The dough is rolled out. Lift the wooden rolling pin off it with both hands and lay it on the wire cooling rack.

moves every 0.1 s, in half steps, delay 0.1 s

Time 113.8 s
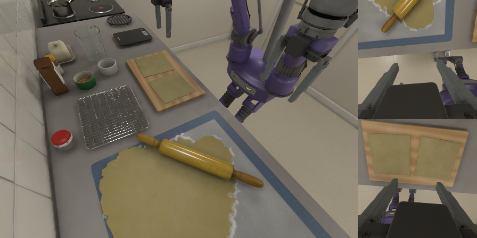C552 R488587433500600500450500587080e565557489 L569574333500600500450500587080e621555405

hold
R500502500 L500502500
Re509480507 Le508478515
R500502500e515462512 L500502500e515458526
Re520446516 Le518442532
R500504500e520440516 Le518438534
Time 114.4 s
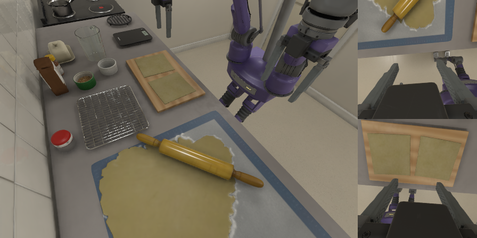C552 R488587434500600500450500587080e567553490 L569574333500600500450500587080e622551408

Re518436514 L500502500e516434532
Re517434512 Le515434530
Re511436509 Le511436525
Re507442507 L500500500e508442519
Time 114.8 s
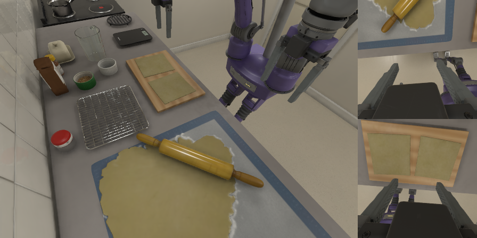C552 R489587434500600500450500587080e571540494 L569574333500600500450500587080e625537414

R498500500e505450505 Le504452515
Re502462502 L500500500e503464510
R500498500 Le500476504
hold
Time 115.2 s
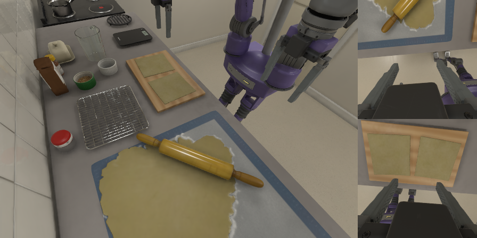C552 R488587433500600500450500587080e572529495 L569574333500600500450500587080e627526418

hold
hold
hold
hold
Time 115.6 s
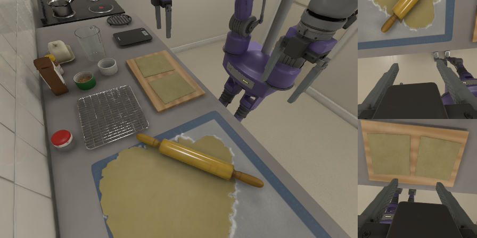C552 R488587434500600500450500587080e572528495 L569574333500600500450500587080e627525418

R498500496
R498502482496504500500 L499504492498504500500
R500504464492510501500 L500510484494510499500
R499508439488514501500 L499520474490514499500
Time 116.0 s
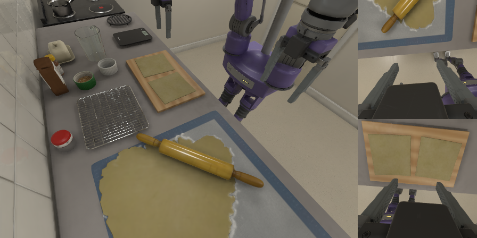C552 R488587432500600499451501587080e572528494 L569574332500600500451500587080e626525418

R497512419484518500500 L498528466488518499500
R497514403480522502500 L497536461488522501500
R498516395478524501500 L497540459486524500500
R501516393478526501500 L500542462484526498500
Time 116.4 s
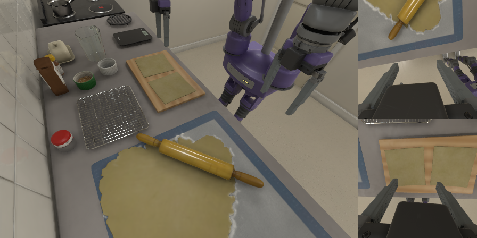C552 R488590416499599488463511592080e569530490 L569580326500600492463508593080e626525417

R499516393478526501460 L498544464484526498461
R499518393478526501500 L498544466484526500500
R499520393478526501500 L496546465484524500500
R499522393478526501500 L498546468484524498500
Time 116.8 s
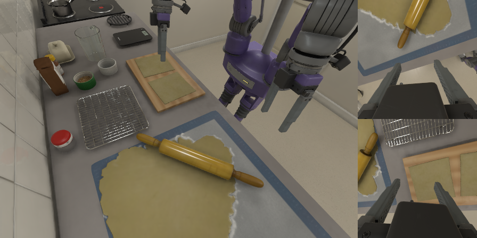C552 R488594393494596473481525595064e566534483 L568590318498598481482519596062e626525417

R498524395476526501500 L498546468484526498500
R496528397476526501500 L496546469484526498500
R496532399478524501500 L495548471484526500500
R494538401478524501500 L495548471484524500500
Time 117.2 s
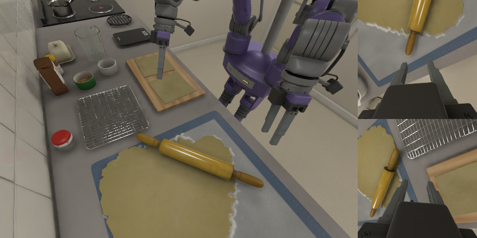C552 R488599370487590459500541591040e563539475 L568600311495595470500530595041e626525417

R491544404478526501500 L495548471484524498500
R490550410478526501500 L495548473484526498500
R488556418478524501500 L495548475486526498500
R486558434480522502500 L494544479486522500500
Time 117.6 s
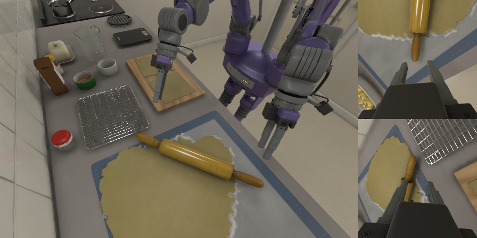C552 R487609349478583449516555582040e561546465 L567611305489591460518541589041e625526415

R486554450484520502500 L494536483488518501500
R488544466488514503500 L495526489492514499500
R490532479490510501500 L497518494494510499500
R495518491 L498510496
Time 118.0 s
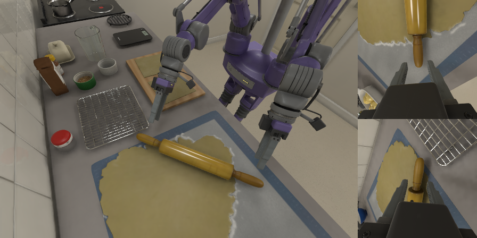C552 R484620338469576443526565572040e559553459 L566619301483588455531548582041e624527412

hold
hold
hold
R495508493504500498500 L497514494
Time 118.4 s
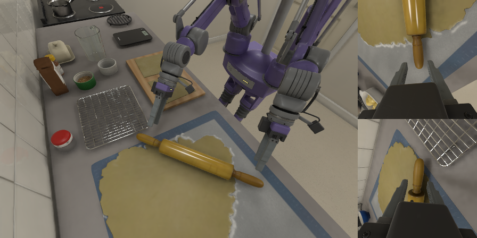C552 R483622337468575441528566569040e559554458 L566620300482587454532549581041e624527412

R490520485506500497500 L493532487502502500500
R481536470506500497500 L489550477
R476548463506500497500 L487558470
R480548465 L489552473
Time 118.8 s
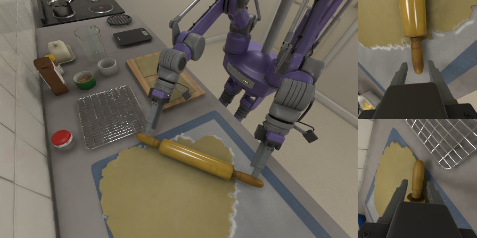C552 R480628332470578445529563572040e557561454 L564628297482587455533549581041e622530407

R485538474 L492538481
R492524483 L495524489
R495514489 L499514494
L498506496
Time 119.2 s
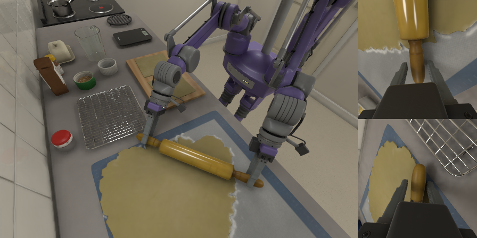C552 R478635327470578445530562573040e553574448 L563636293482587455533549581041e618534400

hold
L500500500
R500500500500500500460 L500500500500500498460
L500500500
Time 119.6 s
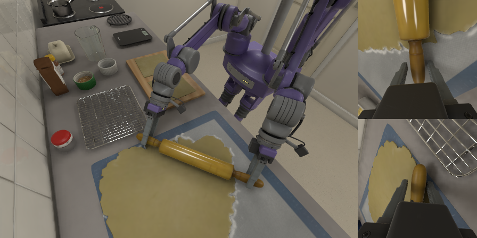C552 R477636327470578445530562573040e553576447 L563636293482587455533549581041e617534399

hold
hold
hold
hold
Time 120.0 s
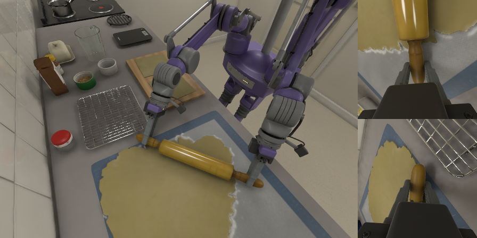C552 R477636327470578445530562573028e553576447 L562636293483588455533548581029e617534399

hold
hold
R498486502 L498486502
R495472507500502500500 L494472503
R486456520500504502500 L481456506500504502500
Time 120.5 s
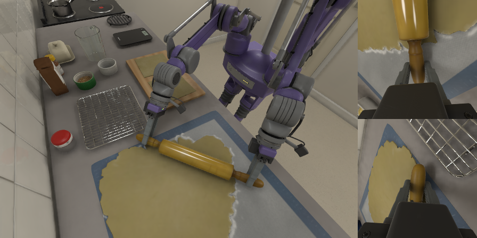C552 R477635327470578446530562573028e553576447 L562635293483588455533548581029e617534400

R475446537498508502500 L464448512500508502500
R459446558498514500500 L441446519500512502500
R447450570498516500500 L425450525498516500500
R440460580500518500500 L412458528498518500500
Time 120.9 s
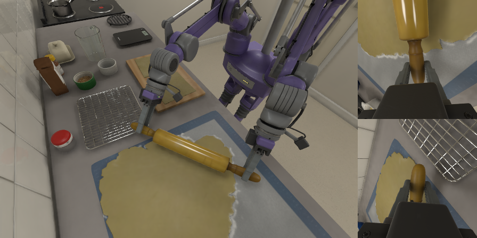C552 R472625334467578447534562571028e553568452 L555625295479587456538549579029e618532403

R438468583500520502500 L406468529498520502500
R438476585500522502500 L402476529498520502500
R440480585500522502500 L402480531500520502500
R439484587500522500500 L399484532500520502500
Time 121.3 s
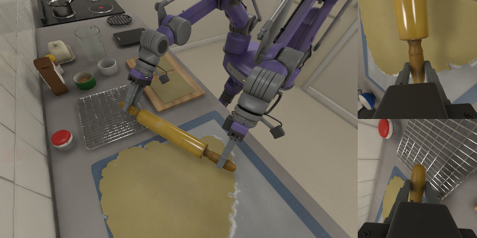C552 R458618351459578452543563565028e551559460 L535618301473587459549549572029e613534404

R440488585498520500500 L397488534500520502500
R442494584498520500500 L397492534498520502500
R444496582500520502500 L399496534500520502500
R446500580500520502500 L399500534500520502500
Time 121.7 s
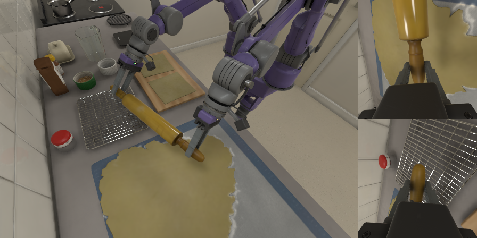C552 R445616370452577458553563556028e549553467 L513616307467587463559550563029e605538402

R448504578500520502500 L399504534500520502500
R449508577500520502500 L399508534500520502500
R449512575500520502500 L401512537500518502500
R451518571500518502500 L403518537500518502500
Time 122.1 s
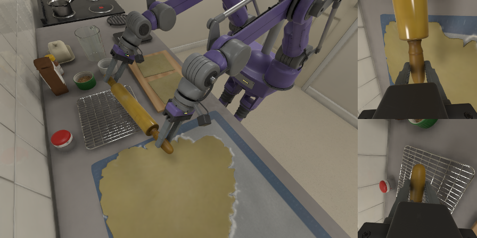C552 R433616386445577466560564547028e547552472 L491617315461586468568550553029e595546399

R454524567500518500500 L407524535500518502500
R461528558500516500500 L418528531500514502500
R470532547500512500500 L434530526498512502500
R480530532500508500500 L456530517500508502500
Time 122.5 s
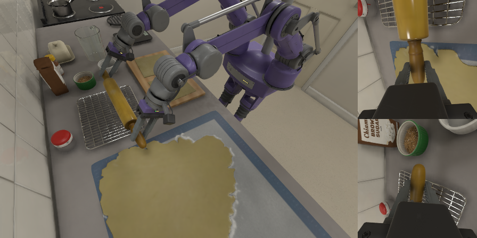C552 R423622400441576474566564539028e544553475 L471622322457586474574551544029e584559397

R489528521500506500500 L471530511500506502500
R495526511 L485526506
R499520506 L494520503
R502510502
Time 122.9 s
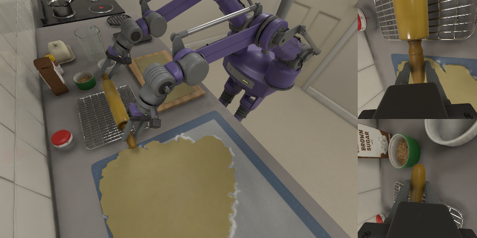C552 R420629405439576476567565536028e541555476 L463629325455586476576551540029e579566396

R502502500 L502502500
L502498500
hold
hold
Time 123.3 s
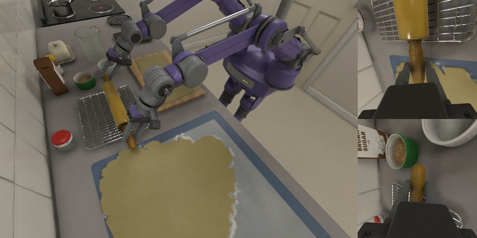C552 R420630406439576476567565536028e541555476 L463630325455586476576551540029e579566396

hold
R502500500 L500500500
R502506500 L500506500
R502510500 L500510500
R502510500 L500510500
R502508500 L500506500
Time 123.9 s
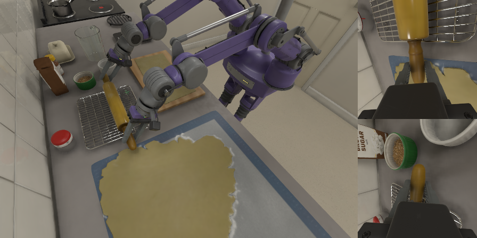C552 R420631406439576476567565535028e541556476 L463632325455586476576551540029e578567396

R502506500 L502506500
R502506500 L502506500500498502500
R500498500 L500498500
hold
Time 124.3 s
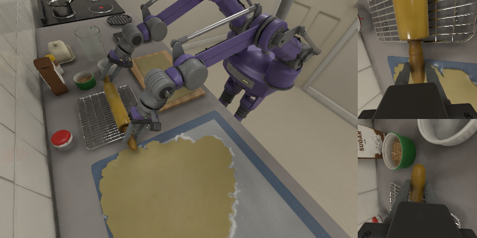C552 R420632406439576476567565535028e541556475 L463633325455586475576552540029e578566396

hold
hold
hold
hold
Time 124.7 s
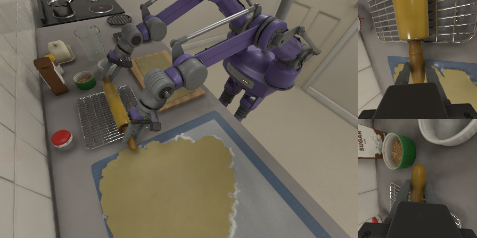C552 R420632406439576476567565536028e541556475 L463633325455586476576551540029e578566396

hold
hold
hold
R502500500500500500520 L500500500500500500519
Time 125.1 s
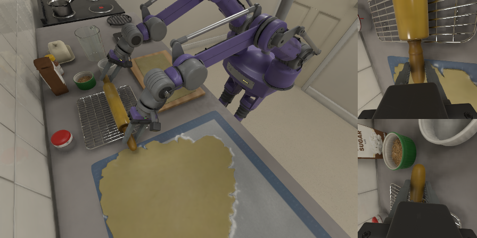C552 R420632406439576476567565536028e541556475 L463633325455586476576551540029e578567396

hold
hold
hold
hold
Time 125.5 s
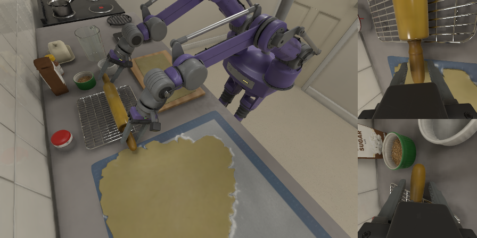C552 R420632406439576476567565535048e541556475 L463633325455586476576551540048e578567396

hold
R502496500 L502496500
R510486503 L508484503
R521470509 L517466508
R537452514 L527446513
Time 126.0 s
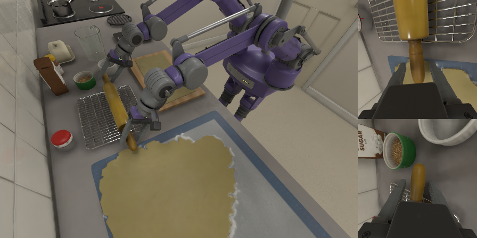C552 R421631406439576476567565536048e541555476 L464632325455586476576551540048e579565396

R544434517500500500532 L534428518500500500532
R548420520 L536412520
R546416518 L534408518
R539424515 L529416513
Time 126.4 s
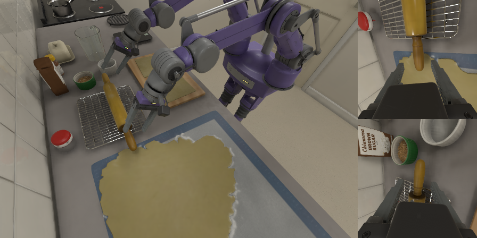C552 R429618409439576476567565535064e550544481 L470617329455586476576551540063e586554400

R527436511 L521430511
R517450506 L513448508
R510464503 L507464505
R504484500
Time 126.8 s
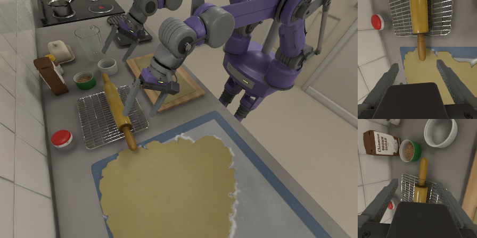C552 R436604412439576476567565536080e558537485 L475601331455586476576551540080e590547403

R500496500 L500496500
hold
hold
R500500500
